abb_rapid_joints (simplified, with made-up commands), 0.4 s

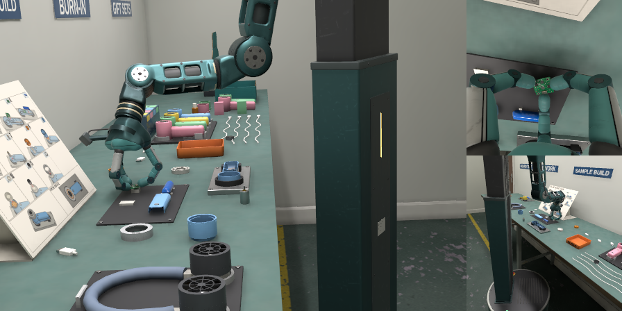R joints -47 5 84 34 -67 118, 291 307 13, 0 0 -100, 19 -98 0, 25, tips 0 -24 136, 16 9 136, -18 10 136. Torso joints 765. Base. Camera -669 1327 379, 54 -81 -21, -84 -55 -5
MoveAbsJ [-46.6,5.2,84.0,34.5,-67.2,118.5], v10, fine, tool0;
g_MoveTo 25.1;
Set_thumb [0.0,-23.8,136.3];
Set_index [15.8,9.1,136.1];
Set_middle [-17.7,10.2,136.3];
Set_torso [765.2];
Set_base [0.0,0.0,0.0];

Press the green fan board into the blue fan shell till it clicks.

MoveAbsJ [-46.6,5.0,86.1,34.0,-69.0,119.7], v30, fine, tool0;
g_MoveTo 10.2;
Set_thumb [0.0,-20.3,134.6];
Set_index [12.8,7.1,134.1];
Set_middle [-13.7,7.2,134.3];
Set_base [0.1,0.0,0.0];
